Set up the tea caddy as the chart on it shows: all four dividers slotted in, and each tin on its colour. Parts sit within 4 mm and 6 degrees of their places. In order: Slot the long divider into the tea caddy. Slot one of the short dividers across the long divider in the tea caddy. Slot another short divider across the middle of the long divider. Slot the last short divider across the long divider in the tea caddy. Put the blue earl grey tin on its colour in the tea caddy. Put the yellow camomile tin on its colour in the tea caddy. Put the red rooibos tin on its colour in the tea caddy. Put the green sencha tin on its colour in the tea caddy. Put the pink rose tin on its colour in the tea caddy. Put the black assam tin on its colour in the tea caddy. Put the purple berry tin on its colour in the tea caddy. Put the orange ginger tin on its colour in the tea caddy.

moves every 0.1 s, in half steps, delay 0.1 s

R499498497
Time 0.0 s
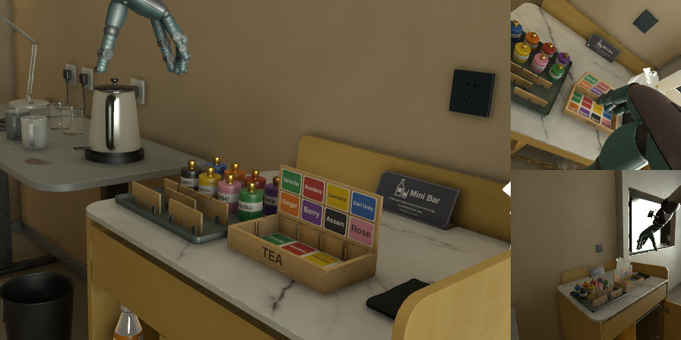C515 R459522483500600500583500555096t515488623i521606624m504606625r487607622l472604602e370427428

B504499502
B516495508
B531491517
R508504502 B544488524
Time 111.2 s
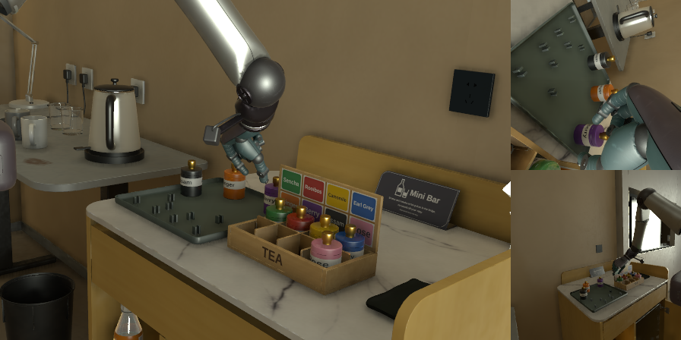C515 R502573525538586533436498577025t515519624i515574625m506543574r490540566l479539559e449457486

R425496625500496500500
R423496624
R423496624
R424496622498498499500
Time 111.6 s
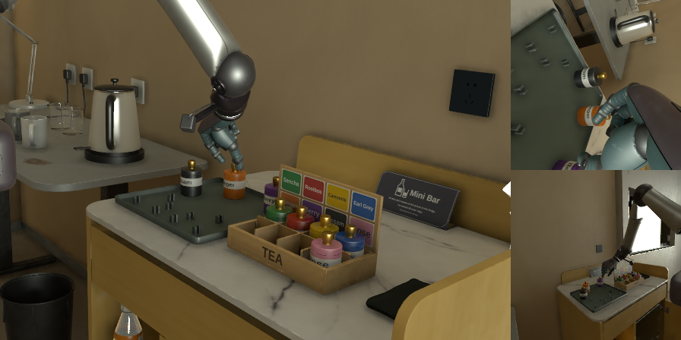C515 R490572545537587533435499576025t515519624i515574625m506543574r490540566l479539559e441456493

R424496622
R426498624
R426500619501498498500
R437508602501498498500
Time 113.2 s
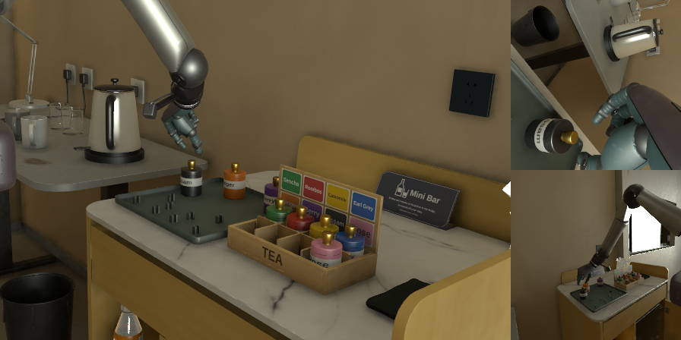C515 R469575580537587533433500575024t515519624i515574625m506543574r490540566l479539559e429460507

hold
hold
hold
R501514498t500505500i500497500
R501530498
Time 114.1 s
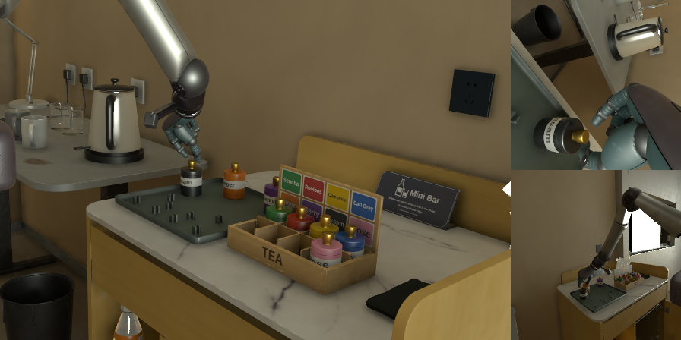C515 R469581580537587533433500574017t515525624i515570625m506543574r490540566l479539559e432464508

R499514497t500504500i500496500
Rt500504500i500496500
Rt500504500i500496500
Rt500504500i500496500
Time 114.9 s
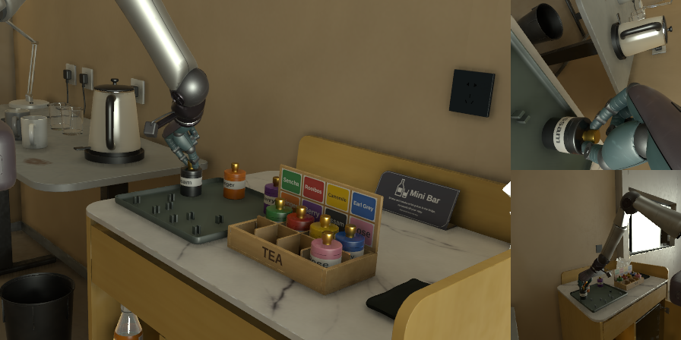C515 R469584580537587533433500575005t515533625i515564626m506543574r490540566l479539559e433466509

Rt502512496i502488496m500500497r500500497l500500498
Rt501514495i502487496l501500497
Rm500500497
Rr500500499l501500498
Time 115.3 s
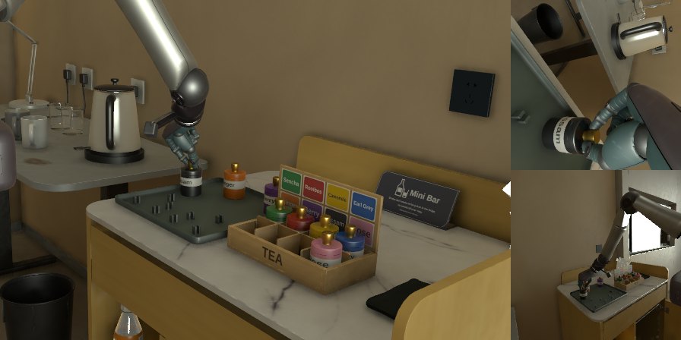C515 R469584580537587533433500575003t515535624i516562625m506543571r490540563l479539557e433466509

Rl501499498
hold
hold
hold
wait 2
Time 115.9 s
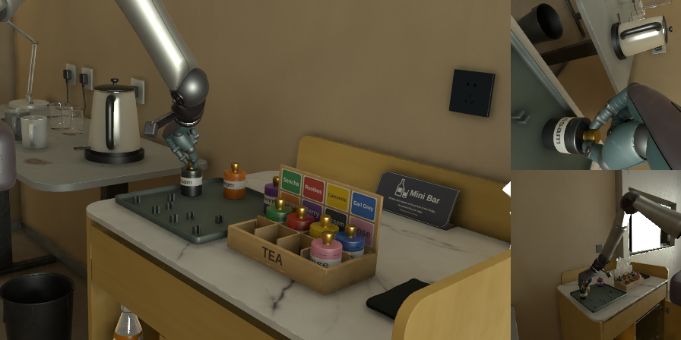C515 R469584580537587533433500575003t515535624i516562625m506544570r491540562l480538555e433466509

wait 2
R504470486
R510442471
R520426437
R529432404500502500500
R537452378
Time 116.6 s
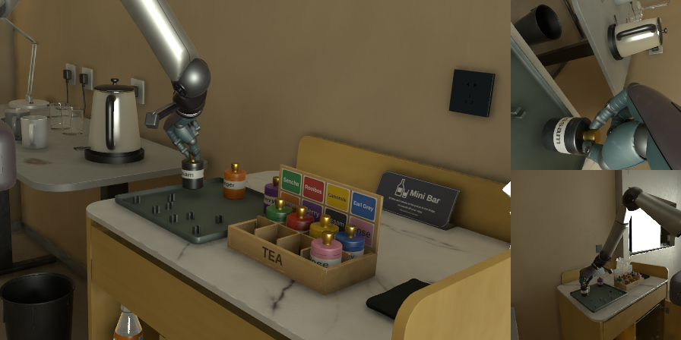C515 R471576575538587533433500575003t515535624i516562625m506544570r491540562l480538555e431458503

R542468367
R544482361
R543488358
R543490358
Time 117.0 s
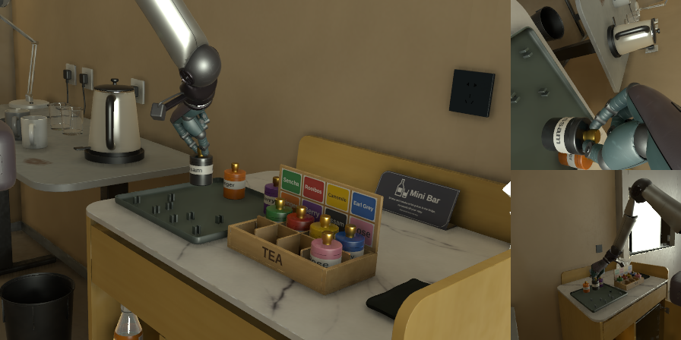C515 R478571554538586533434500575003t515535624i516562625m506544570r491540562l480538555e435452494

R543490358
R548490359
R551490361501502503500
R559490364
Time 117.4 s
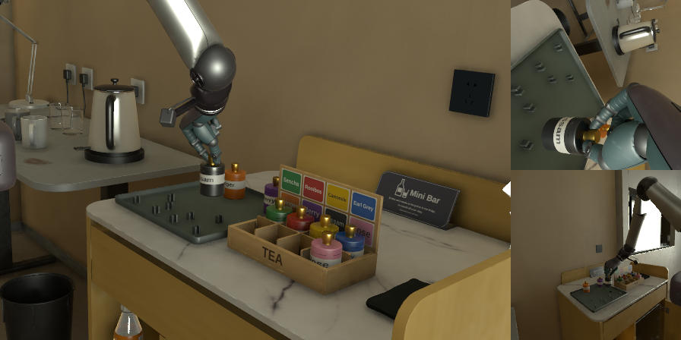C515 R486570532538586533434500575003t515535624i516562625m506544570r491540562l480538555e440450487

R565490368
R575490372
R583490378500500500500
R589490384
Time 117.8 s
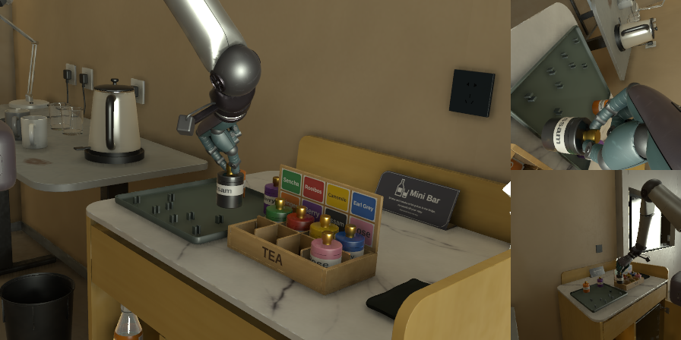C515 R497568512537587533435499576003t515535624i516562625m506544570r491540562l480538555e447452480

R594492387
R599494390
R597496394
R585504407
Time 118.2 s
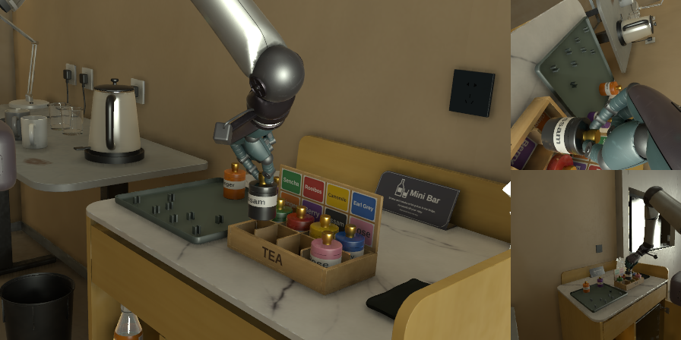C515 R512567494537587534434499575003t515535624i516562625m506544570r491540562l480538555e457458474

R569512424500502500500
R545512450
R522508474
hold
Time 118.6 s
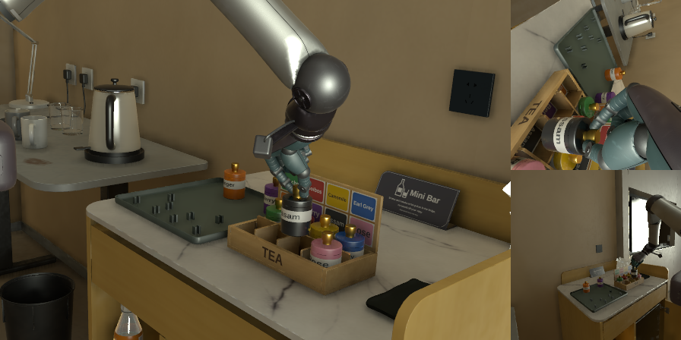C515 R523569483537587533435498576003t515535624i516562625m506544570r491540562l480538555e464464469

hold
hold
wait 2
R496498502
hold
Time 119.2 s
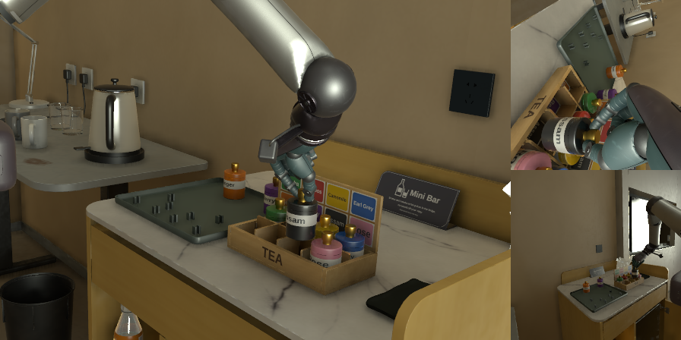C515 R524569482537587533435499576003t515535624i516562625m506544570r491540562l480538555e464464469

R496498502
hold
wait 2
R501504503502498501500
R502512504
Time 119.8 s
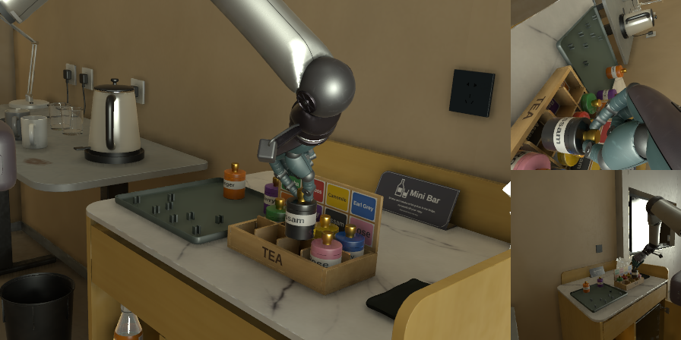C515 R523569483537587533435499576003t515535624i516562625m506544570r491540562l480538555e464464469

R503522502
R502532501
R500540500501500498500
R497548501
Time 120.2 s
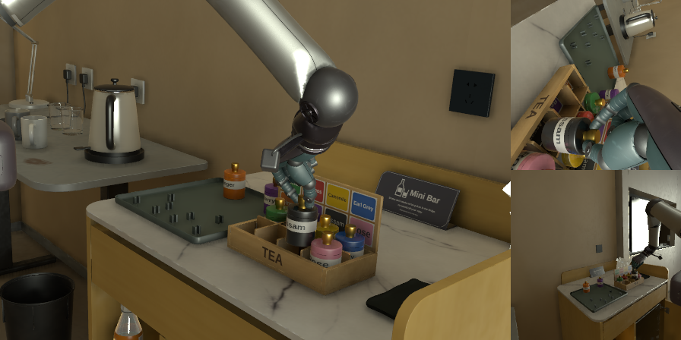C515 R524574483536587534434498575003t515535624i516562625m506544570r491540562l480538555e466468469

R498546499
R498542499
R498534499
R497524498
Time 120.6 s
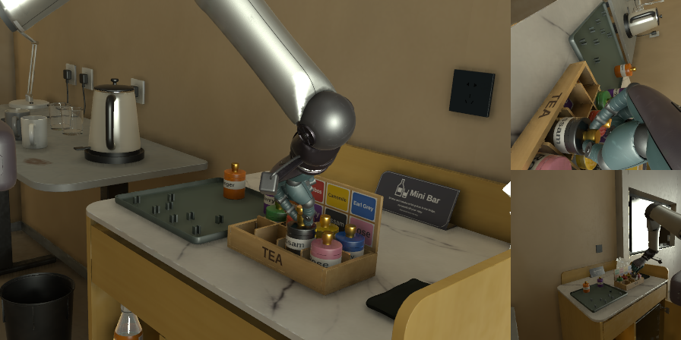C515 R524580483537586534434498575003t515535624i516562625m506544570r491540562l480538555e469471469

R498514499
hold
hold
hold
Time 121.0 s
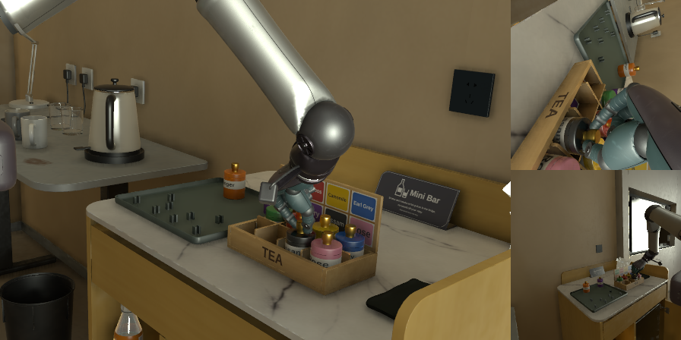C515 R524583483537586535434498575003t515535624i516562625m506544570r491540562l480538555e470473469

hold
Rt501506498i501494498l499500500
R497496501t501500500i500499500l500500499
R497494501t500498500i500502500l501500500
R496488502t500496500i500504500l501500500
R488470514t499488500i500511500m500500501r500500501l500500501
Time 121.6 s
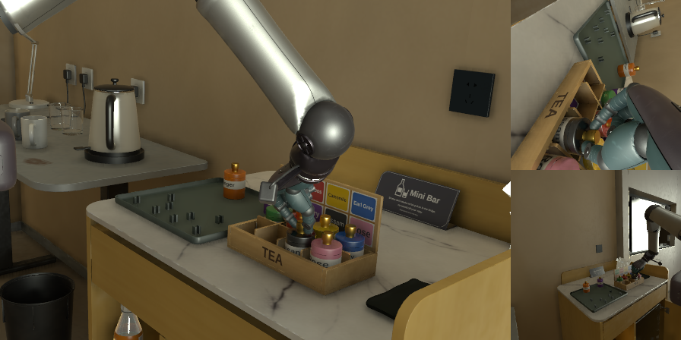C515 R524582483537586534434498575007t515532624i516564625m506543570r490540562l480538555e470473469

R477452531t499487500i499511500m500500502r500500502l500500502
R460446560t500491500i500506500l500501504
R444454588m500500503r500500502l500501503
R433470609i500499500l500501502
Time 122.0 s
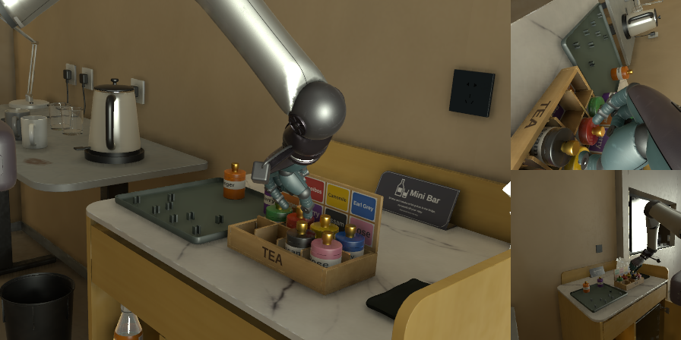C515 R519575491537586534434498575023t515520624i516574625m506543572r491540565l479538558e464466473

R426482619
R429490623498498499500r500500501l500500501
R435492627
R451494633
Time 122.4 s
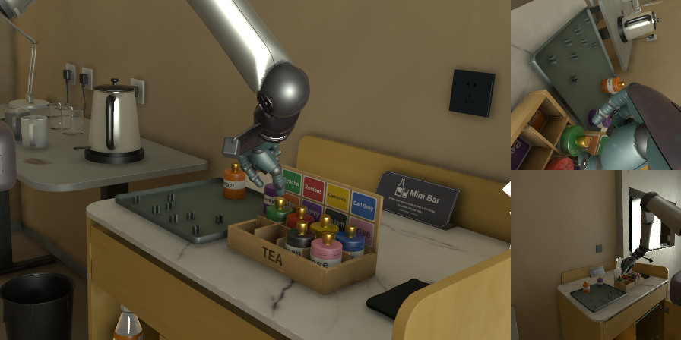C515 R509573508537586534434499575024t515520624i515573625m506543574r491540566l479539559e457460479

R469496635
R496496636
R519496635500500500500
R543496631
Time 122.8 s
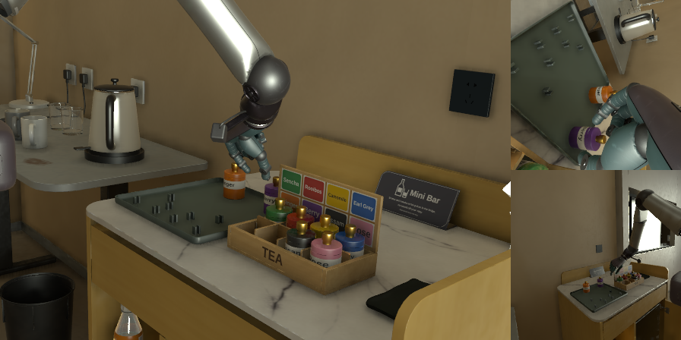C515 R506573532537587534434499575024t515520624i515573625m506543574r491540566l479539559e450460490

R554500625
R554508607499500497500
R545516585
R527514554
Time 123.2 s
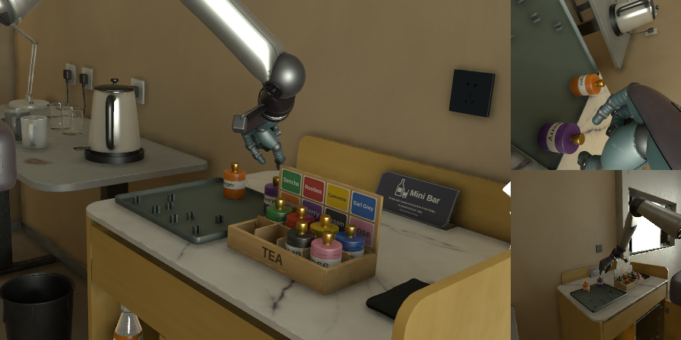C515 R514574550537587533434500575024t515520624i515573625m506543574r491540566l479539559e452469497

R514508526
R504502508
hold
hold
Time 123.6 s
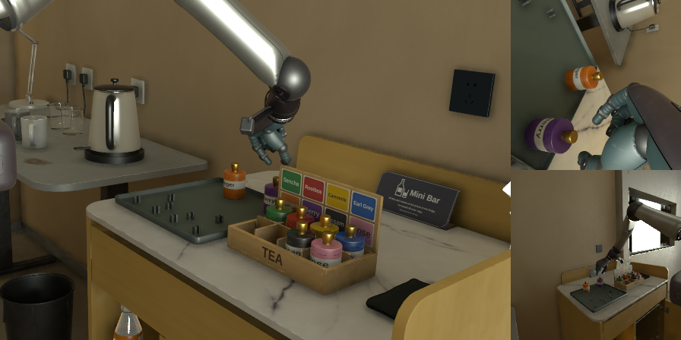C515 R516575554538587533434500575024t515520624i515573625m506543574r491540566l479539559e452472498

hold
hold
R501498496
hold
R501498496
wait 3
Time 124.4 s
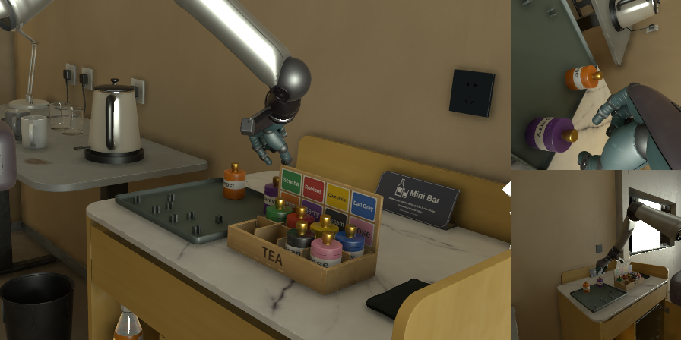C515 R516575554538586533434500575024t515520624i515573625m506543574r491540566l479539559e453472498

R499514497t500504500i500496500
R499530497
R502542497t500504500i500496500
R502542497t500504500i500496500
R499534497i500496500
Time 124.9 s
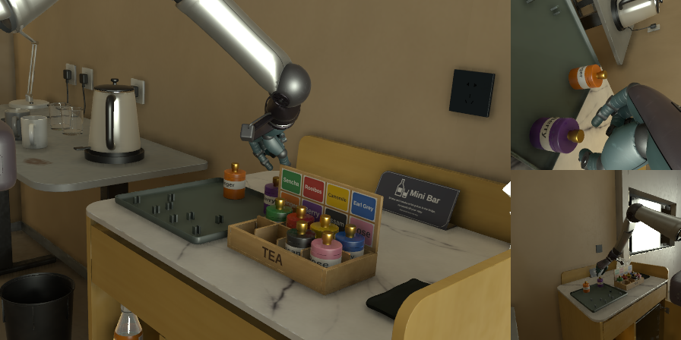C515 R516579554538586533434500575018t515524624i515570625m506543574r491540566l479539559e454474499

R499524497t500503500i500496500
R498514499t500503500i500496500
Rt500504500i500496500
Ri500496500
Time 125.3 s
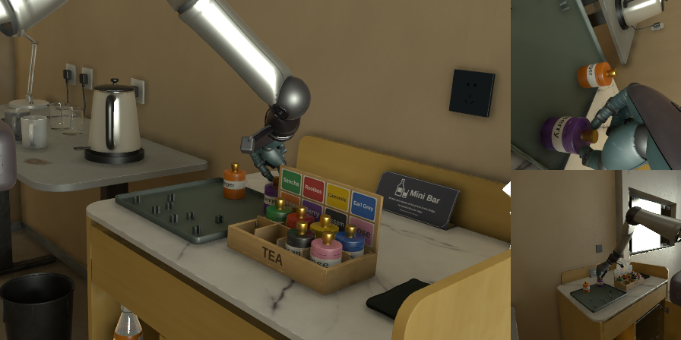C515 R516584553538587533434500575012t515528624i516565625m506543574r491540566l479539559e456478499

Rt500504500i500495500
Rt499503500i500495500
Rt500504500i500497500
Rt500503499i500496499
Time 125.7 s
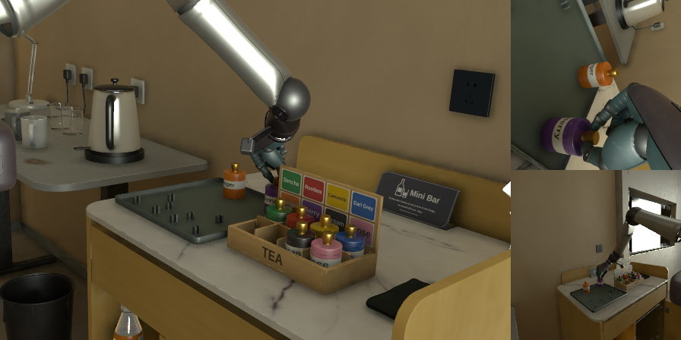C515 R516584554538586533434500575007t515531624i515561626m506543574r491540566l479539559e456478499

Rt501508498i501491497m500500498r500501498l500501498
Rt501513496i502486495m500500497r500500497l501500497
Rt501514496m500500497l501500497
Rm500500497r500500498
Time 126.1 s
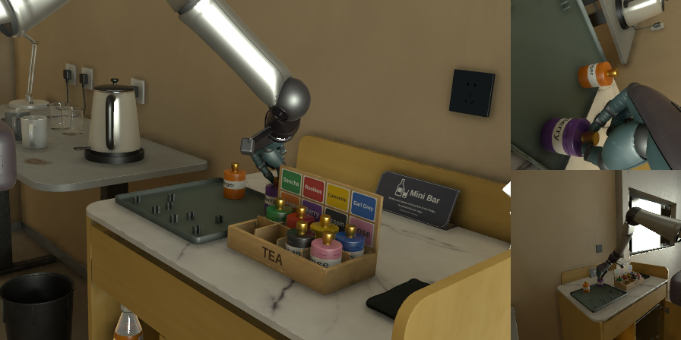C515 R516584554538586533434500575005t515531624i516559625m506544572r491540564l479539557e456478499

Rl501499498
hold
Rt502513496
hold
